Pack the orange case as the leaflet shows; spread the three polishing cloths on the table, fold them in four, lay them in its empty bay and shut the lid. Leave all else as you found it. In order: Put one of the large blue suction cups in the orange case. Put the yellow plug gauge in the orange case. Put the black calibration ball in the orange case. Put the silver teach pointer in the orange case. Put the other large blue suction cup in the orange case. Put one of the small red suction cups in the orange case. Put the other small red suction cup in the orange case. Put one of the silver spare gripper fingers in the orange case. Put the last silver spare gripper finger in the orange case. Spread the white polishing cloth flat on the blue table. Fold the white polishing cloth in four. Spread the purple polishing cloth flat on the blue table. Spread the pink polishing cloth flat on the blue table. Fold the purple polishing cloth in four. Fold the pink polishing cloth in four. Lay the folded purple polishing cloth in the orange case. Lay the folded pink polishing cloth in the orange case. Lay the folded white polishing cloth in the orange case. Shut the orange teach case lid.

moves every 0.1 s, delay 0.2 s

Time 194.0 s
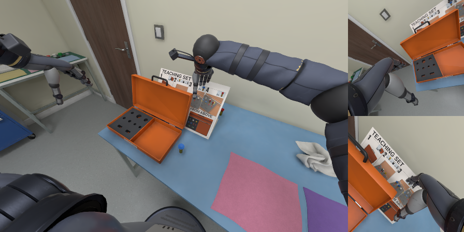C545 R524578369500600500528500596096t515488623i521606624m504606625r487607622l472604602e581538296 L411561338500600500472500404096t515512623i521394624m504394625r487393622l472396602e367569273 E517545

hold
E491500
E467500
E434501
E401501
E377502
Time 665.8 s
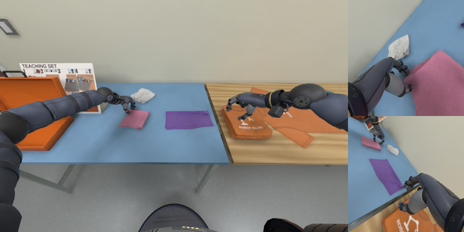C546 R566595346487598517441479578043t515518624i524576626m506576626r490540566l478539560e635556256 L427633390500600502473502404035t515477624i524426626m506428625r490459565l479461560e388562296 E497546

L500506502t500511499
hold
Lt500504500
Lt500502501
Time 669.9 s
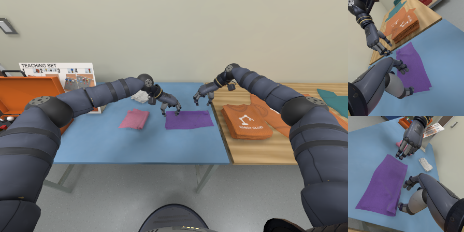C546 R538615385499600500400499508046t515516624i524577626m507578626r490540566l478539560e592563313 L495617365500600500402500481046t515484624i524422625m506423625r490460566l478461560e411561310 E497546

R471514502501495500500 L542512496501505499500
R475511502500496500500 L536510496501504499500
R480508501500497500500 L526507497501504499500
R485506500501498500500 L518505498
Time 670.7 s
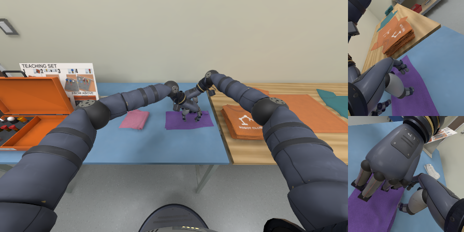C546 R520625387499600500400499498046t515516624i524577626m507578626r490540566l478539560e574569319 L521625362502600500400502494046t515484624i524422625m506423625r490460566l478461560e435568315 E497546

hold
hold
R500509499499499500500 L500508500
R499517499 L499516500e501506499
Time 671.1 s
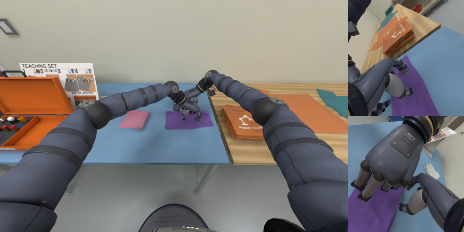C546 R520624387499600500400499498046t515516624i524577626m507578626r490540566l478539560e574569319 L521625362502600500400502494046t515484624i524422625m506423625r490460566l478461560e435568315 E497546

R499518499 L499518499
R500513500 L499514500
R500509500 L500510500
R500507500 L500506500
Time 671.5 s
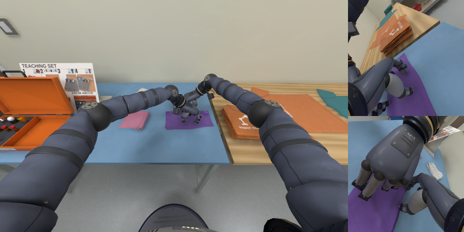C546 R520630386499600499400499497046t515516624i524577626m507578626r490540566l478539560e572571319 L521630362502600500400502494046t515484624i524422625m506423625r490460566l478461560e435570314 E497546

R500505500 L500504500
R500504500 L500504500
hold
R500503500i500501500 Lt499500500
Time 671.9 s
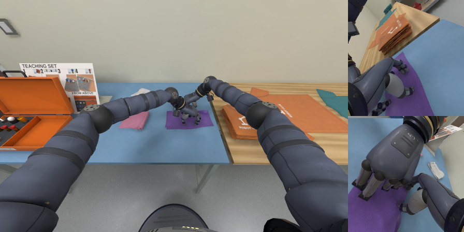C546 R520633387499600500400499497046t515517624i524577626m507578625r490540566l478539560e571573319 L521633362502600500400502494046t515484624i524422625m506423625r490460566l478461560e436572314 E497546

Rt501500501i500499500m500499500 L500503500
Rt501506499i500497499m500497499r500501499l500500499 Lt500494500i500503500m500502500r500500499l501500499
Rt501512498i500494499m500494498r500500497l501500497 Lt501488498i499505499m500505499r500500497l501500497
Rt501515497i499493499m500493498 Lt501484498i499507500m500507499
Rt501512498i499494499r500500497 Lt501486498i499507500m500507499r500500497l501500497
Rt501508499i499494500m500495500r500500497l501500498 Lt501491498i500506499m500506499r500500497l501500497
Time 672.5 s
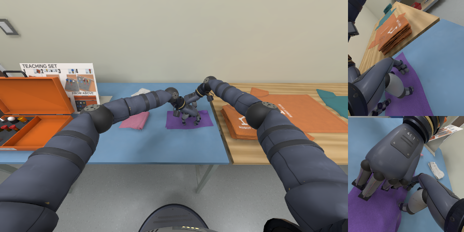C546 R520633387499600500400499497038t515521624i524574625m506574624r490540565l478539559e571573319 L521633362501600500400501494041t515480624i524425625m506425625r490460565l479461559e436572315 E497546

Rt500502500i500497500l501500498 Lt500496500m500504500r500500497
Rt500502500i500497500m500497500r500500497l500500498 Lt500500501i500503499l500500498
Rt500500501m500498500r500500497l500500498 Lt499503501i500500501m500500501r500499500l500499500
Rt500501500i500498500l500500498 Lt499509502i501499502m500498502r500500505l499500505
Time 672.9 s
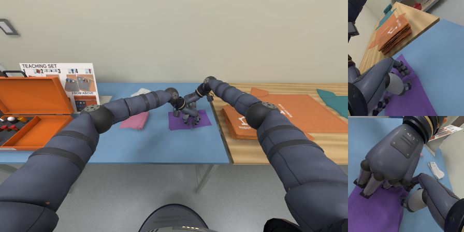C546 R519633387499600500400499497020t516533622i523567624m506568624r490540562l479539556e571573319 L521633362502600500400502494019t516466622i523432624m506432623r490460561l480461555e436573314 E497546

Rt500503500i500497500m500497500r500501498l500501498 Lt499503501i500498501m500500501
Rt500505499i500496500m500497500r500501498l500501498 Lt500496500i500499500m500502500r500500502l500500502
Rt500506499i500495500m500496500 Lt501489498i500503499m500505498r500500497l501499497
Rt500506499m500496500r500501499l500501499 Lt501488497i500504499m500506498l501499497
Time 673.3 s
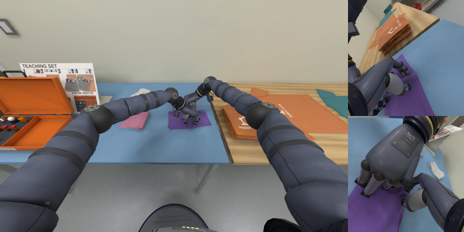C546 R520633387499600500400499497017t516533622i523565624m506566624r490540559l479540553e571573319 L521633362502600500400502494023t515471623i523433625m506432625r490460565l478461559e436573314 E497546

Rt500502500r500501499l500501499 Li500504499r500500497l501499498
R501502500500500500500t500499501m500499500 Lt500499500i500501500m500502500r500500497l500500498
Rt499496502r500502500 Lt500504502m500499501l500500498
Rt499496502m500501501r500501501l501500501 Lt499505502i500498501r500500497l500500498
